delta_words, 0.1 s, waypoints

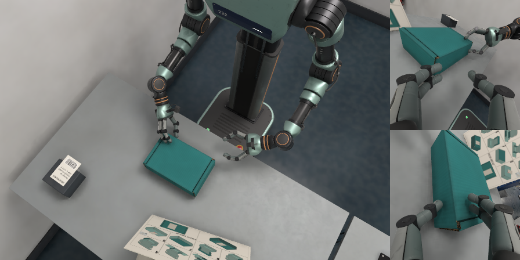R -144 1319 519, 24 55 -80, -48 -65 -59, 48, tips 0 -32 145, 12 32 146, -12 34 146. L 90 1294 460, -93 36 3, -8 -29 95, 49, tips 0 33 145, 12 -32 147, -12 -32 146. Base. Camera 1390, -3 92 38, 100 3 0

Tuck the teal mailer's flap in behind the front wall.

R left 3 down 19 near 4 tipnear 5 tipleft 3 close 10t500499500i500501500m500497500 L away 1 tipaway 0 close 1t500500500i500500500m500499500 B500500500
